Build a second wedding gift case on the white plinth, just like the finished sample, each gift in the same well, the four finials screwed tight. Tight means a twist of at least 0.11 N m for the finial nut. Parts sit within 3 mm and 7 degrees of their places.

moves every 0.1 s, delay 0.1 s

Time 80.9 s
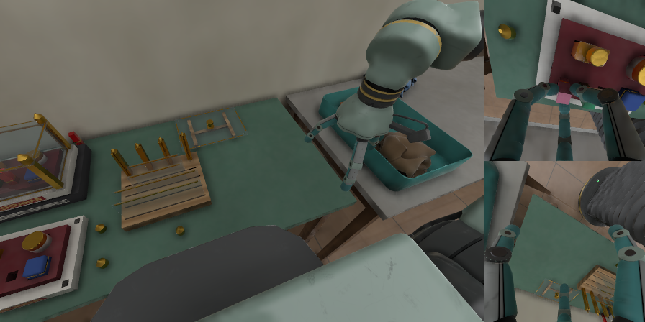C552 R554590325500600500406500465142t500418647i571541647m429541647e618519301 L334635265501600503546497589021t500519646i516491646m485492646e355551202

Lt500503500i503498500m497498500
hold
Lt500502500i503498500m497498500
L500499500
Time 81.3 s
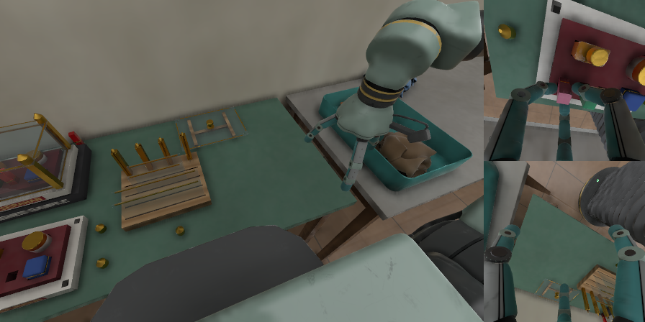C552 R554590325500600500406500465142t500418647i571541647m429541647e618519301 L334635265501600503546497589028t500523646i519489646m481490646e355551202

Lt500502500m497498500
Li501499501m498498501
hold
hold
L501493499
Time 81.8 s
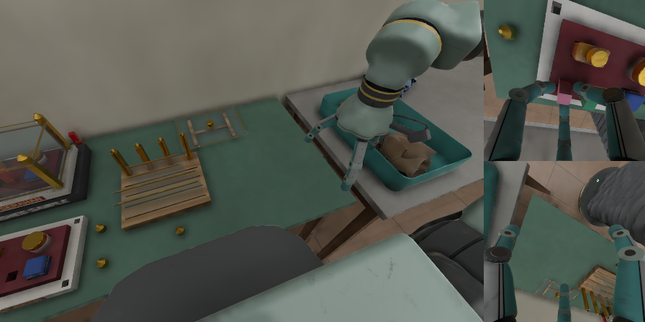C552 R554590325500600500406500465142t500418647i571541647m429541647e618519301 L334635265501600503546497589034t500525646i522487647m478487647e355551202

L501484499
L505470499
L512459499
L528454499
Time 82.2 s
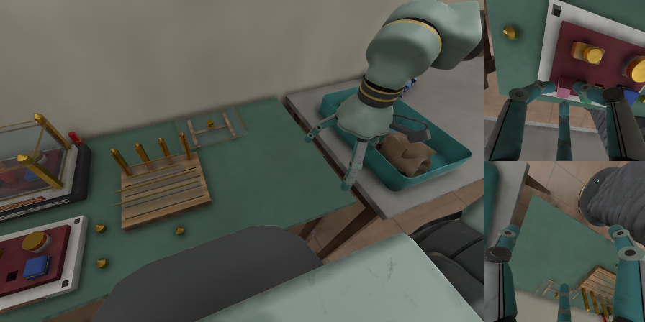C552 R554590325500600500406500465142t500418647i571541647m429541647e618519301 L335630265501600503545497589035t500525646i522487647m478487647e355551201

L544455498
L559456498499500500500
L568457498
L573457498
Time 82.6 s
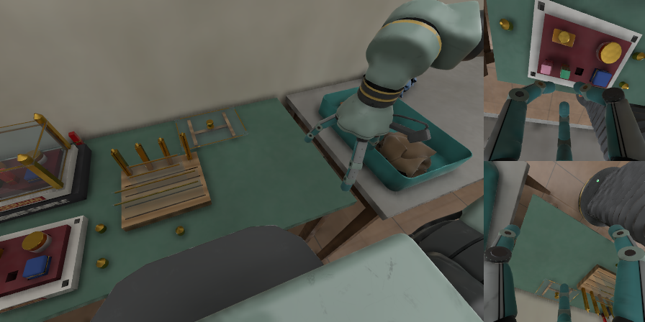C552 R554590325500600500406500465142t500418647i571541647m429541647e618519301 L348616265501600503546497589035t500525646i521487647m478487647e357550195

L575458497498500500500
L576458497
L575459497498500500500
L570461497
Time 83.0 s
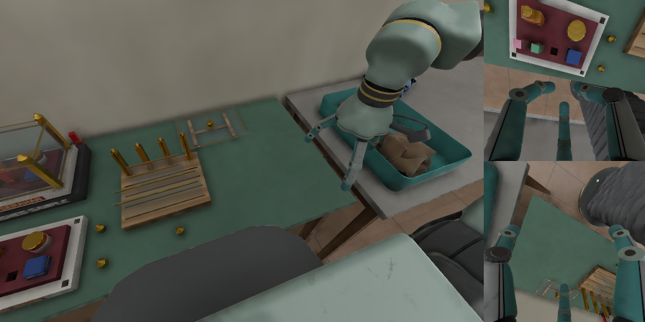C552 R553590325500600500406500465142t500418647i571541647m429541647e618519301 L371603265501600502546498589035t500525646i521487647m478487647e356548195

L563466497e498476529
L549473497499500500500
L535481498
L521489498
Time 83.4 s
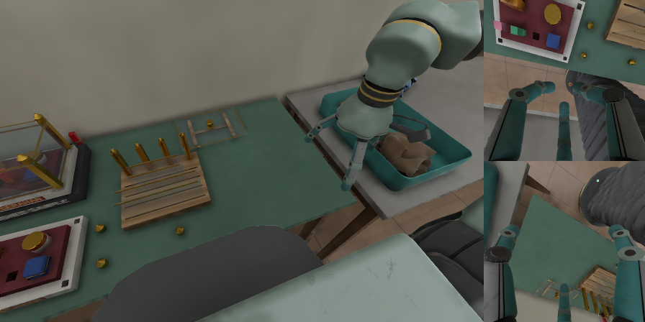C552 R553590325500600500406500465142t500418647i571541647m429541647e618519301 L389593265500600501546499589035t500525646i521487647m478487647e355542203

hold
hold
hold
hold
B500500501
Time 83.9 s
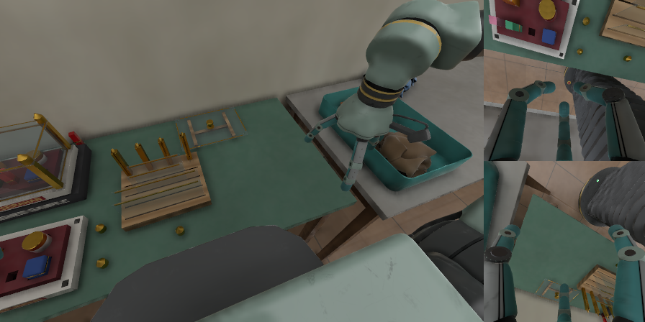C552 R553590325500600500406500465142t500418647i571541647m429541647e618519301 L393591265500600500546500589035t500525646i521487647m478487647e355539206

B500501507
B501504518
B501507532
B502510545
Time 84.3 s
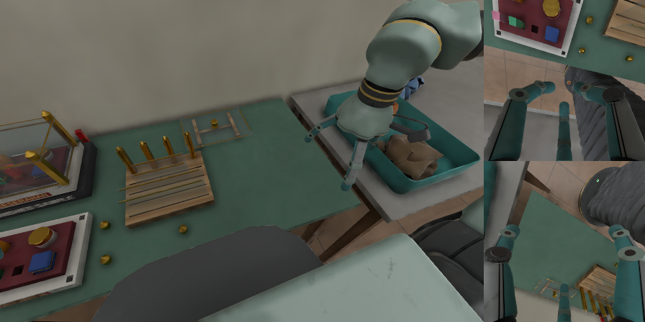C552 R552590325500600500407500464142t500418647i571541647m429541647e618519301 L392591263500600500545500590035t500525646i521487647m478487647e355539206

B502513557
B502515566
B502516572
L500499498 B502516576
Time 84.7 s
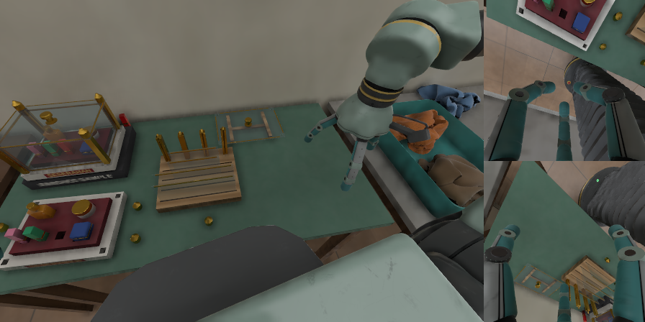C552 R554597325500600500407500463142t500418647i571541647m429541647e622525299 L395597262500600500544500590035t500525646i521487647m478487647e359546206

B502517578
B502517578
B502517574
B502515568
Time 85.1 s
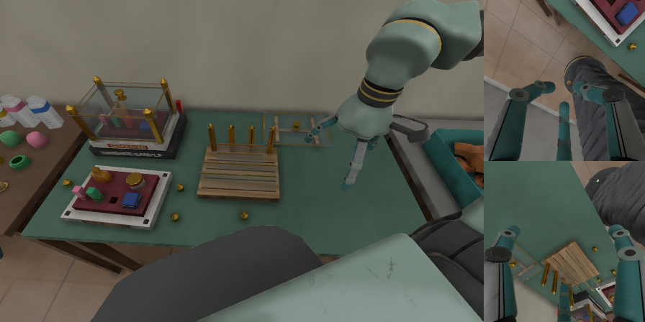C551 R553590328500600500407500463142t500418647i571541647m429541647e622518302 L395590263500600500543500590035t500525646i521487647m478487647e359539208

B501513560
B501510549
B501508537
B501505524
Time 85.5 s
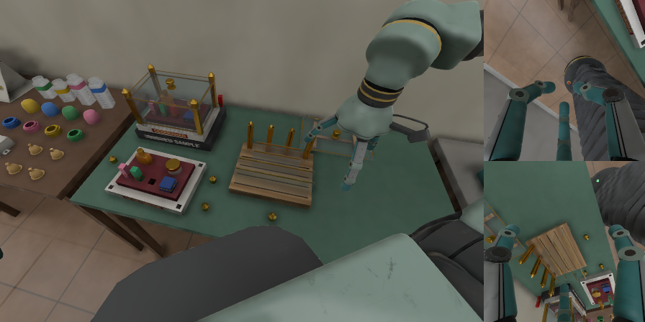C552 R553589326500600500407500464142t500418647i571541647m429541647e620518301 L393590264500600500545499589035t500525646i521487647m478487647e357539207

B501503511
B502501508
B505500518
B509500533
